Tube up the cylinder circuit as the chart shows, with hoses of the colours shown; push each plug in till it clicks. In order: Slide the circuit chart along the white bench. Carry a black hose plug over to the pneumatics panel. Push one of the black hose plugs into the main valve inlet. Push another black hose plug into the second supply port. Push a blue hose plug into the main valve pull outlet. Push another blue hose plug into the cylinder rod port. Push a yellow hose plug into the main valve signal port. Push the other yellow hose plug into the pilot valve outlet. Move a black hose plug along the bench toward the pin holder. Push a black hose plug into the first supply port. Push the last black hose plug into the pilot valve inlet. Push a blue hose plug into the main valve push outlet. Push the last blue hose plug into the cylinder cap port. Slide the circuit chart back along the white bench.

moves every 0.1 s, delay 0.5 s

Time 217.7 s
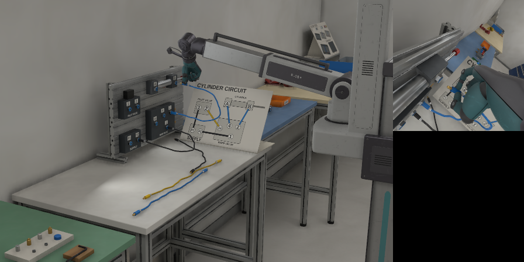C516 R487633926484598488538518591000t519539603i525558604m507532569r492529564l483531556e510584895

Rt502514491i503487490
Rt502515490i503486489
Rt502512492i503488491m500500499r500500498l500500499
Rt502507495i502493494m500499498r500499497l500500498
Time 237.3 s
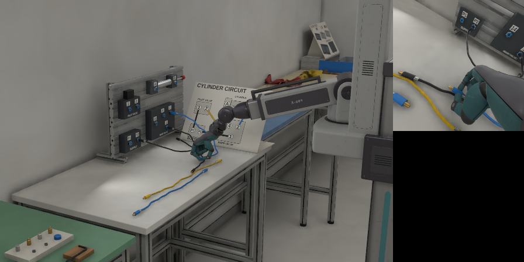C516 R507700847502596474410513542000t518537603i519558604m507533570r492529564l483531556e556642846

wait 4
R500503502t500502498i501494497
R499505502t500501499i501496498m500500501l500500502
R499504501t500500499m500500503r499500500l500500503
R500502501i501497498m500500505r499500502l500500505
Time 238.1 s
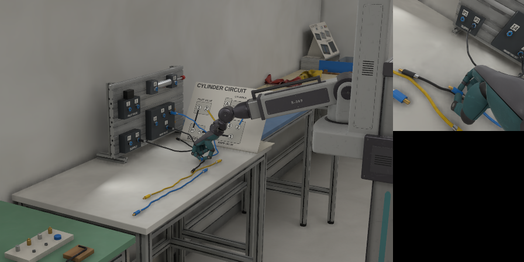C516 R507701847502596474410514542000t518537603i519558604m507533570r492529564l483531556e556642847

R500502501m500501506r499501503l501500505
R500502501r500501503l501501505
R500502501m500501503
R500502501
hold
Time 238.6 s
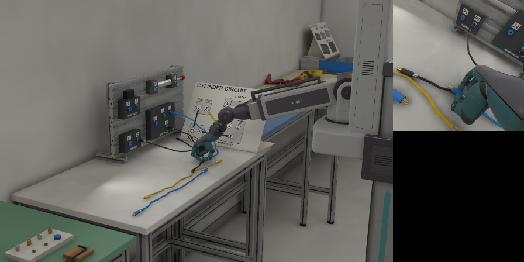C516 R507702847502596473410514542000t518537604i519558604m507533571r492529564l483531557e556644847

hold
hold
Rm500500501r499500500l500500502
Ri500496498
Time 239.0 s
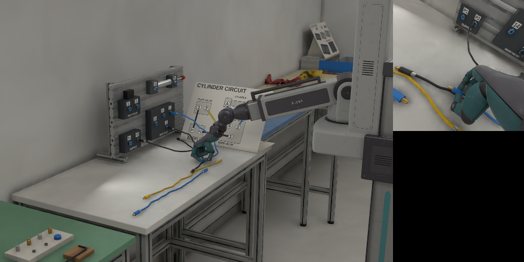C516 R507703847502596473410514542000t518536603i519558604m507533576r492530569l483531561e556644847

R500496500500501500500t500502499i500495498r500500499
R499493498500503500500m500500499r500499497l501500500
R498494494500506500500m500500498l501500499
R498497491501509500500m500499497r500499496
R497499490501511499500
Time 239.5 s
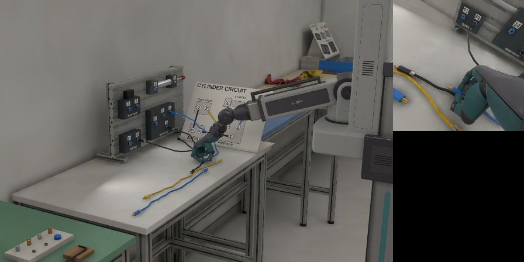C516 R507703847502596474410514542000t518536603i519558604m507534577r492530570l483531562e556644847

R497499489500511499500t500503498i501494497m500499498r500500497l501500499
R497500490500510500500t500504497i501494496m500500497r500500496l501500498
R498500492500509500500t500505497i501493496m500500497l501500498
R498500493500507500500t500504497i501494496m500500497r500500496l501500498
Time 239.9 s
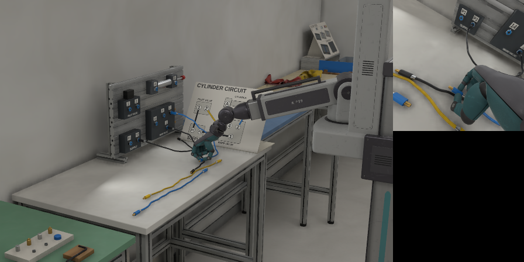C516 R507701845501596474412514546000t518536604i519558604m507533577r492530569l483531562e556643845

R498501495500506500500t500502498i501496497l501500500
R499503497500504500500m500500501r500500499
R499504499l501500502
hold
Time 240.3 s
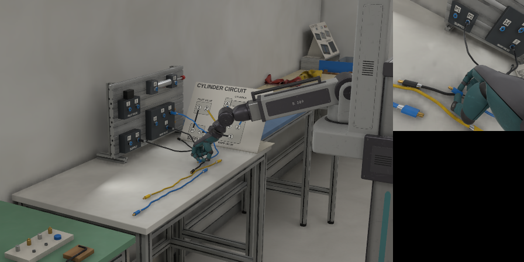C516 R506701841498597475421514560000t518537604i519558604m507533574r492529567l483531560e555642837

R500501501
hold
hold
Rt501501499i501496498m500500501r499500500
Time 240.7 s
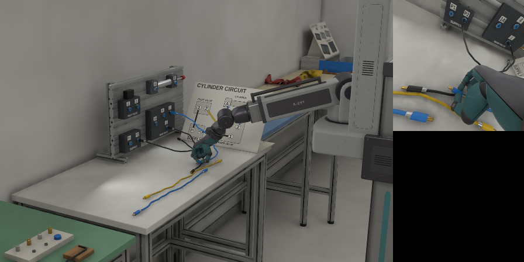C516 R505701838495597475427514567000t517537603i519558604m507533572r492529565l483531558e554643833

Rt500501500i500499500m500500501r499500500l500500501
Rt500499500i500501500m500500499r500500499l500500499
Rm500500499r500500499l500500499
Rt500499500i500501500l501500500
Rt500498500
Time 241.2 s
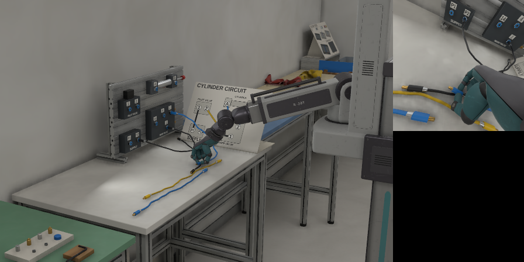C516 R505702838495597475427514567000t517537603i519558604m507533573r492529566l483531558e554643833

Rt500498500i500501500
R500501501t500498500
R500502501
R499502501
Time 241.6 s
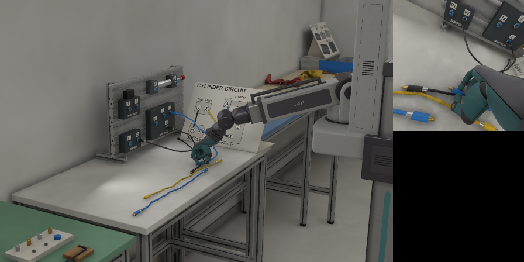C516 R505702838495597475427514567000t517536603i519560605m507533573r492529566l483530558e554643833

R499502502500501499500
hold
R500500501500500500500
hold
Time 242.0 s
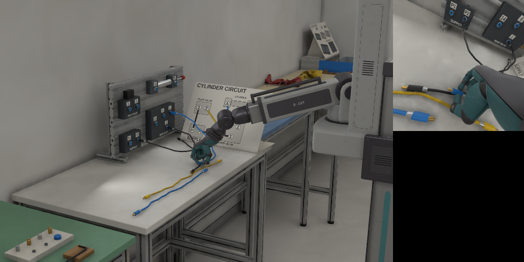C516 R505702838495597475427514567000t517534603i519561605m507533573r492529566l483530558e554643833

Rt500501500i500501500m500500503r500500502l500500502
Rm499502508r499501505l500499505
Rm499502509r499501506l500501508
Rm499502508r499502505
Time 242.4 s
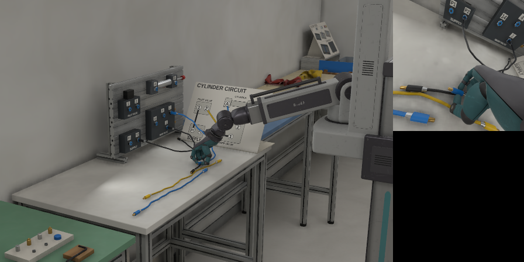C516 R505703838496597475428514568000t517534603i519561605m507533573r492529566l483530558e553644833

Rm500501503r500501503
Rt500501501i500498500m500502505r500501506l500502506
Rt500505501i500495499
Rt500505500
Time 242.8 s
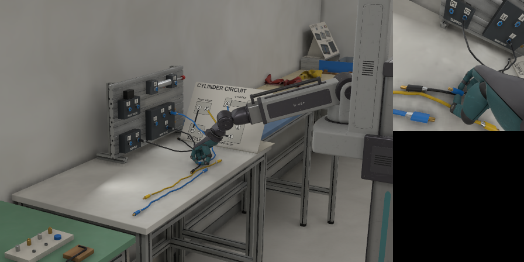C516 R505703838496597475428514568000t517534604i519562605m507533576r492529568l483530560e553644833

Rt500501500i500499500
Rt501505496i501494496m500500499r500500498l500500499
Rt502511492i503489492m500498496r500499496l501499496
Rt502515490i503485490
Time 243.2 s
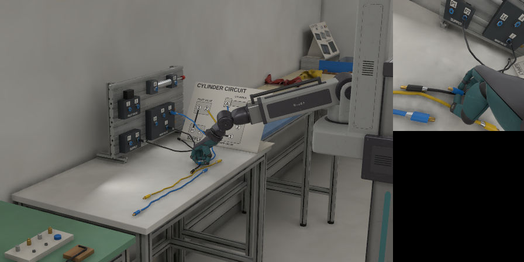C516 R505703838496597475428514568000t517535604i519562605m506535583r492531575l482531566e553644833

Rm500498496r500499496l502499496
Rt502514492i500486491m500498496r500499496l502500496
Rm500499496r500499496l501500496
Rm500499496r500499496l501499496
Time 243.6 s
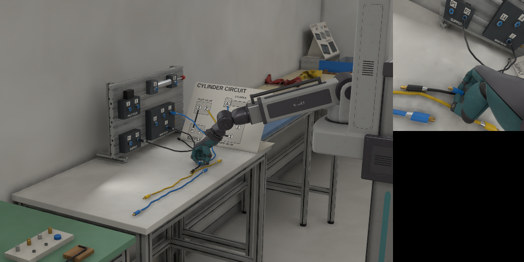C516 R505703838496597475428514568000t517536604i519560605m506536586r492531578l482532570e553644833

Rm500499496r500499496l500499496
Rt502515491m500499496r500499496l500500496
Rt502515490i503485490m500499496r500499496
R500496501500503500500t502516490m500499496r500499496
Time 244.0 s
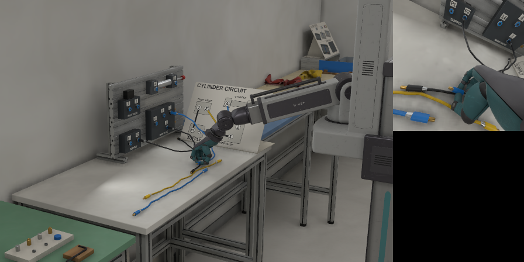C516 R505703838496597475428514568000t517538603i520558603m506534581r492530574l483531565e553644833

R500491501500506500500
R500486501499509500500m500500497r500500497l500500499
R498483503498510501500
R493483509495510505500
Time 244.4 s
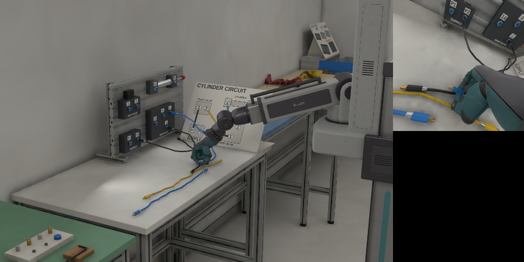C516 R505703838496597475428514568000t518538603i519558603m507532576r492529569l484530559e553644833

R488484515492509509500
R486485520490509511500m500501499r500501498
R485486524490510512500
R487487529491511512500
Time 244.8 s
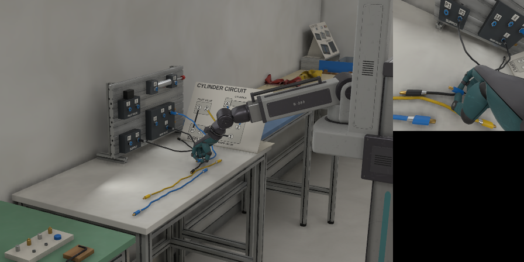C516 R505699838493597475434514573000t517538603i520558604m507532572r492528566l483531557e553641831

R490488535492512511500
R494487542494515508500
R498485547497517505500
R501483548500517502500
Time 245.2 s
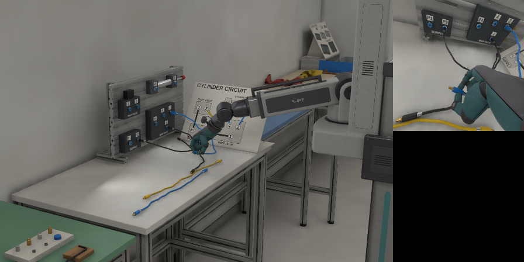C516 R500692843478592467443516581000t517538603i520558604m507532571r492528565l483531557e553637837

R503480548501516498500
R504474547501516495500
R504470545502515494500
R502467542502513493500
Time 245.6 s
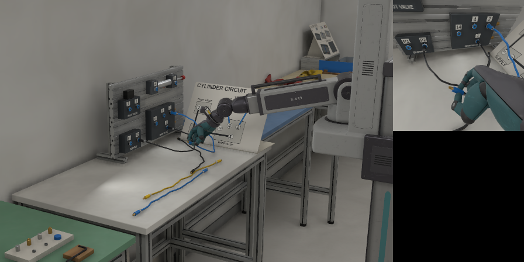C516 R495686858458583463457518588000t517538603i520558604m507533570r492529564l483531556e554636848

R501464540502513493500
R499462539501512493500
R498461537500511493500
R497461534500511494500
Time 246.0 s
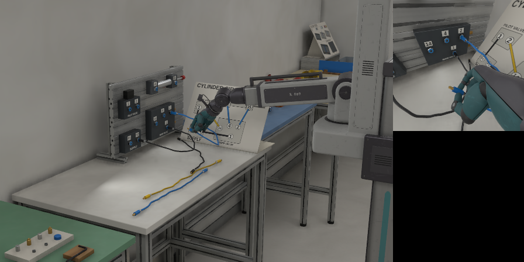C516 R495676879451583474480519596000t517538603i520558604m507533570r492529564l483531556e552628858

R498464532500510494500
R498468529500509494500
R498472527500508495500
R499477525500507495500t503516489
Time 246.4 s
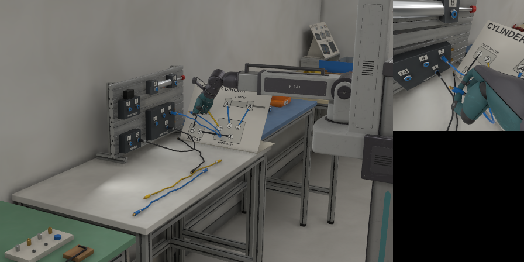C516 R496661897456588484501518598000t517538603i520558604m507533570r492529564l483531556e545613868

R499482522499506496500
R500486520499506496500
R501489516500505496500t503516490
R500494509
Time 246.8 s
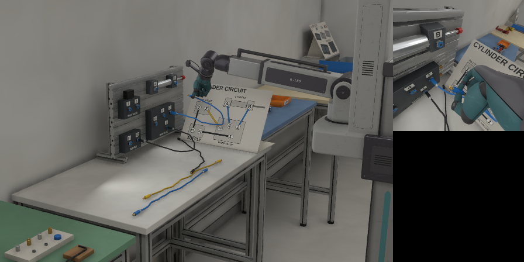C516 R496645911462592490517518597000t517538603i520558604m507533570r492529564l483531556e536598878

hold
R500500501500500500500
hold
hold
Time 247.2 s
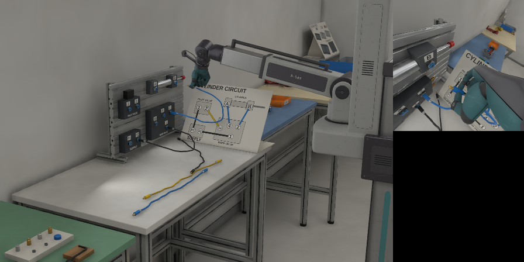C516 R496636920467594492528518594000t518538603i520558604m507533570r492529564l483531556e530590886

hold
hold
hold
hold
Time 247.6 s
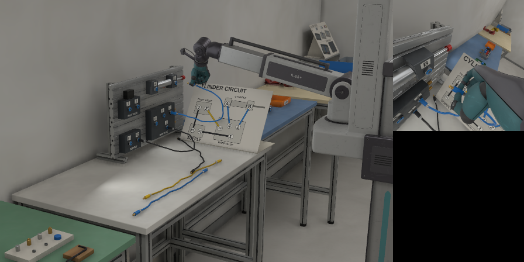C516 R496635923468595493530517594000t518538603i520558604m507533570r492529564l483531556e528588888

hold
hold
hold
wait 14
Ri503484489
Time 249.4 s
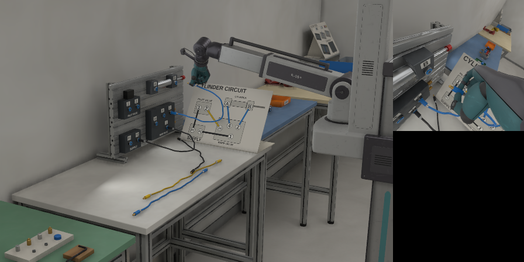C516 R496635923468595493530517594000t519538603i520558604m507533570r492529564l483531556e528588888

hold
hold
hold
hold
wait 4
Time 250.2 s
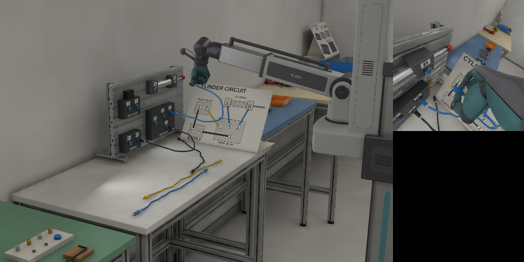C516 R496635923468595493530517594000t519538603i519558604m507533570r492529564l483531556e528588888

hold
Rt501515491
hold
hold
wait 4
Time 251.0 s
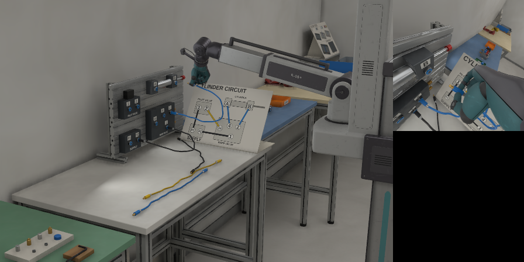C516 R496635923468595493530517594000t519538603i519558604m507533570r492529564l483531556e528588888

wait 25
Rt501515491i504484488
hold
hold
hold
hold
hold
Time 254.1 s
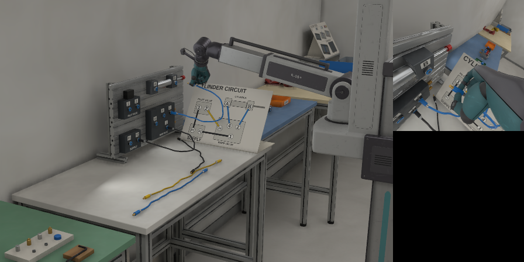C516 R496635923468595493530517594000t518538603i519558604m507533570r492529564l483531556e528588888

hold
hold
hold
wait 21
Rt500515491i504483487
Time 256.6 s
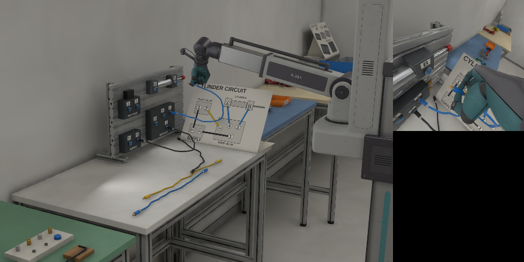C516 R496635923468595493530517594000t518538603i519558604m507533570r492529564l483531556e528588888

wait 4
R494500504498500496500
R488500507497501492500
R485501509497501490500
R485501509497501490500
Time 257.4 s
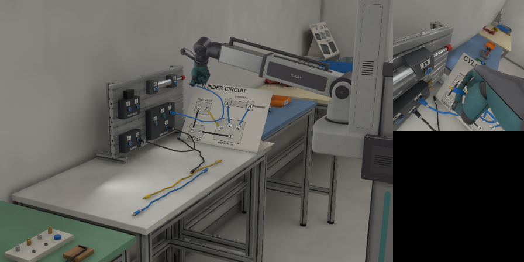C516 R496635923468595493530517594000t516538603i519558604m507533570r492529564l483531556e528588888

R487501508497501492500
R489500507497501494500
R490500507498501496500
R491501506499500498500
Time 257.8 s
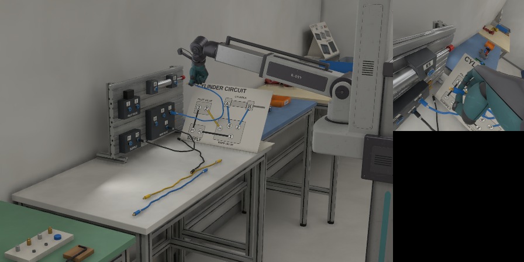C516 R494635924474596491532518593000t515538603i519558603m507533570r492529564l483531556e523587890

R494501504
Rt504515491i504484488
hold
hold
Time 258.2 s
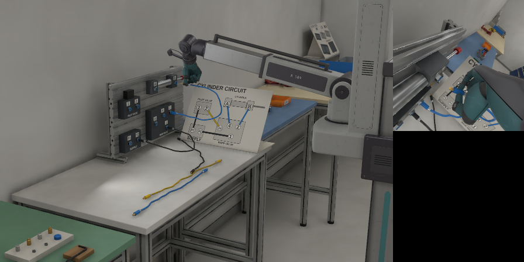C516 R488635927486598487536518592000t515538603i519558603m507533570r492529564l483531556e511586896

hold
hold
hold
hold
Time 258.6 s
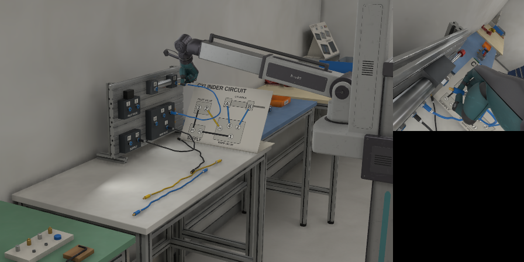C516 R486636928488598486536518591000t515538603i519558603m507533570r492529564l483531556e507586898

hold
hold
hold
hold
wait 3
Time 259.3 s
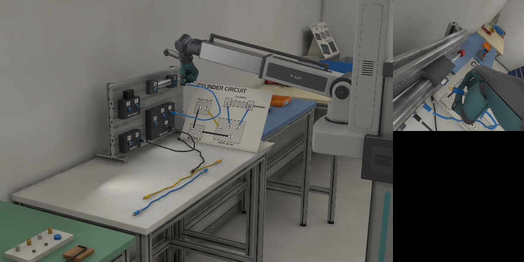C516 R486636928487598486536518592000t516538603i519558603m507533570r492529564l483531556e507586898

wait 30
Rt504516491i504485489
hold
hold
hold
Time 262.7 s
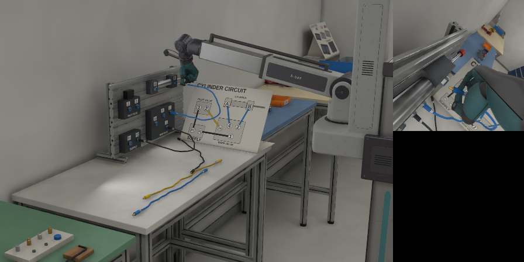C516 R486636928487598486536518592000t517538603i519558603m507533570r492529564l483531556e507586898

hold
hold
hold
hold
hold
